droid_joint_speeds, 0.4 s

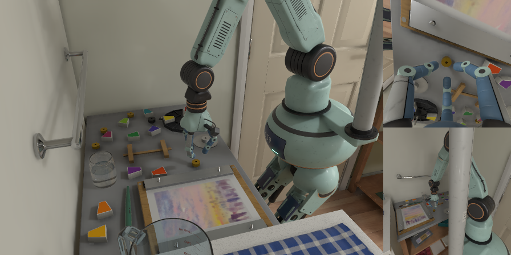R joints -10 23 122 -3 27 23, 384 74 882, 1 0 -100, 98 -17 0, 33, tips 0 -28 146, 20 11 146, -20 11 146. Torso joints 275. Base. Camera 598 806 1425, -23 -83 -51, -96 26 0

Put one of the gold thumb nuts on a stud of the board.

[0.00, 0.06, 0.00, -0.01, -0.05, 0.01, 0.73, 0.000, 0.000, 0.000, 0.000, 0.000, 0.000, 0.000, 0.000, 0.000, 0.000, 0.000, 0.000, 0.000]
